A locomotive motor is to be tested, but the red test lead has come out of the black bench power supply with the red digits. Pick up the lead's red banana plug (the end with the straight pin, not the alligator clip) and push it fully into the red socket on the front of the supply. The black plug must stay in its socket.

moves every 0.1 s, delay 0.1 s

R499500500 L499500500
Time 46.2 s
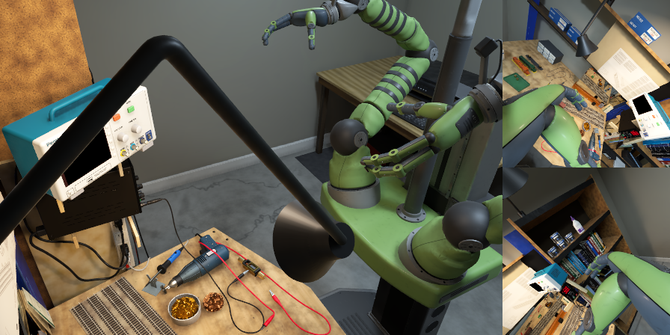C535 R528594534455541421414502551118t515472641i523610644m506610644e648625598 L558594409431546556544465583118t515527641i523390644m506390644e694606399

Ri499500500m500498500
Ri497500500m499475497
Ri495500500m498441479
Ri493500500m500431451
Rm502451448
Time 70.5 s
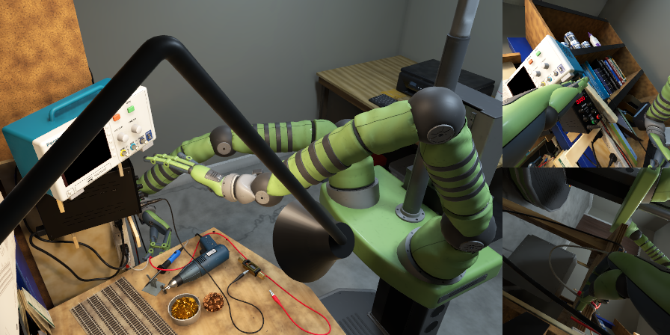C535 R422747483488523403599507489003t517528646i515559644m506533581e482677543 L458669461438574524570567473031t563378585i527338612m504326619e585590419

R504496495
R504495494
R504496494
R504496494
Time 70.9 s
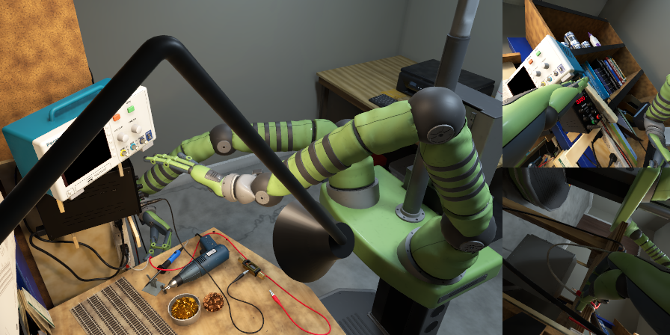C535 R423746481488523403599507489003t517528646i515559644m506533581e482675542 L458669461438574524570567473031t563378585i527338612m504326619e585590419

R503497494
R503497494
R503498493
R504497493
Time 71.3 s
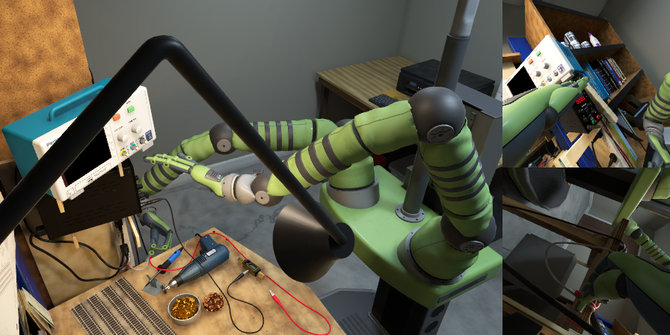C535 R424745479488523403599507489003t517528646i515559644m506533581e482673541 L458669461438575524570567473031t563378585i527338612m504326619e585590419

R504498493
R503498494
R503499495
hold
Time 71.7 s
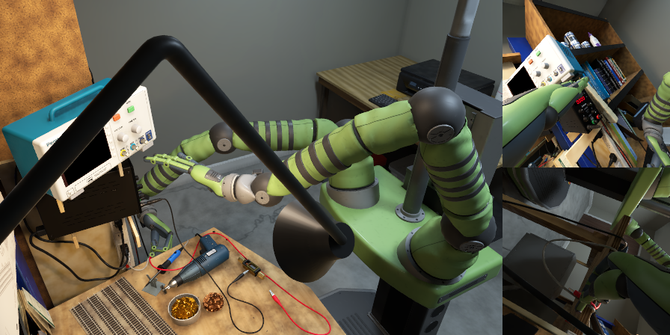C535 R424745477488523403599507489003t517528646i515559644m506533581e482672540 L458669461438574524570567473031t563378585i527338612m504326619e585590419

hold
hold
Rt499504498i500496500
hold
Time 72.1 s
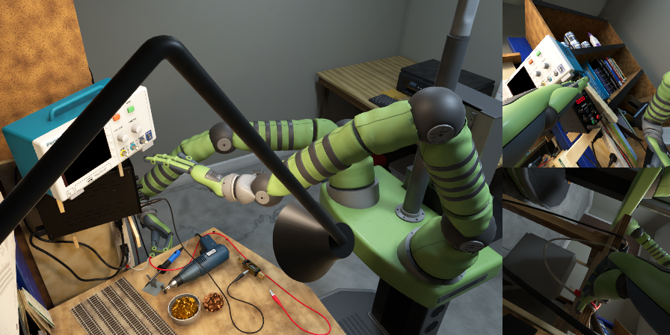C535 R425745477488523403599507489002t517529646i515559644m506533581e482672540 L458669461438574524570567473031t563378585i527338612m504326619e585590419

Rt499504498i500496500
Rt498501499i500497499
Rt498505499i500491497m500500498
Rt499509499i501487495m500500496
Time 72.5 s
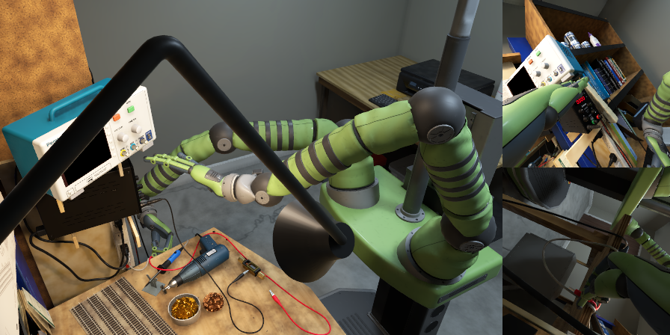C535 R425745477488523403599507489000t517535646i515558645m506534581e482672540 L458669461438574524570567473031t563378585i527338612m504326619e585590419

Rt499510499i501486495
R501498500t499511499i502486495m501500496
Rm501500496
hold
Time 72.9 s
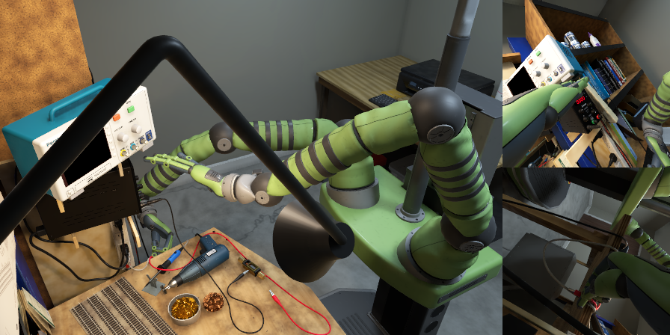C535 R424745477488523403599507489000t517536646i515556644m507534578e482672540 L458669461438574524570567473031t563378585i527338612m504326619e585590419

Rm500500496
hold
R501499501t499513499i501485494m500500496
R501499503i501484494m500500496
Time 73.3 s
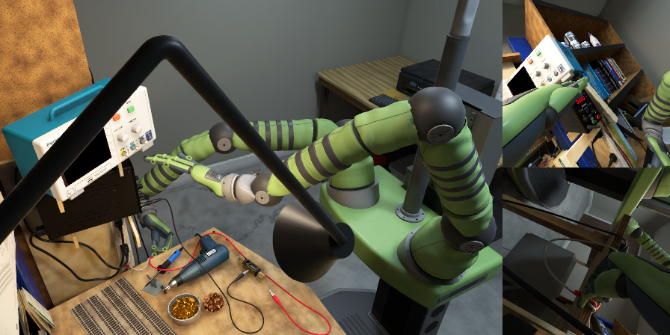C535 R424745477488523403599507489000t516536646i515557644m506534577e482672540 L458669461438574524570567473031t563378585i527338612m504326619e585590419

R500499508
R500499513500499501500m500500496
R501497519501499502500
R504493524501497505500
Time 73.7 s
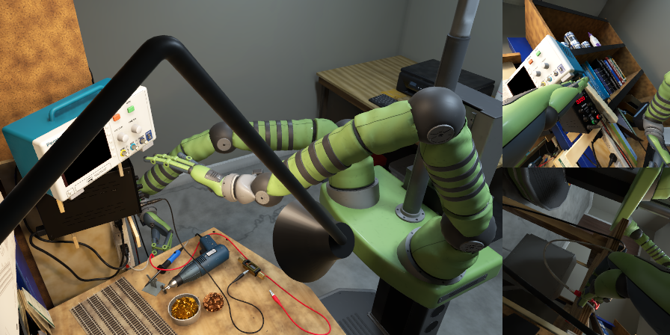C535 R424745481488523403599508490000t516536646i514556645m506534576e482673542 L458669461438575524570567473031t563378585i527338612m504326619e585590419

R509486528502496509500
R515480531503493513500
R519475530504492515500
R520472527505491517500e510446501
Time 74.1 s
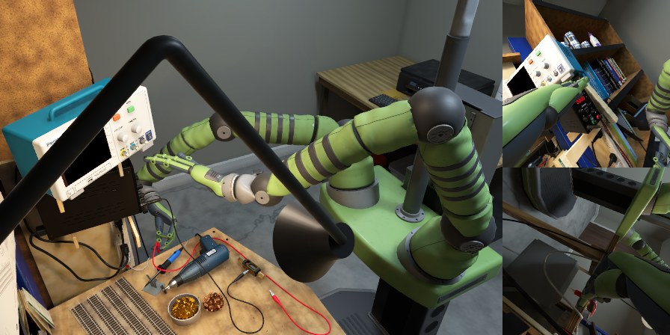C535 R428739492491525403597522497000t516536646i514556645m506534576e483659546 L458669461438574524570567473031t563378585i527338612m504326619e585590419

R519471522505490518500
R517471515505490519500
R515472509505490519500
R513472504505490519500
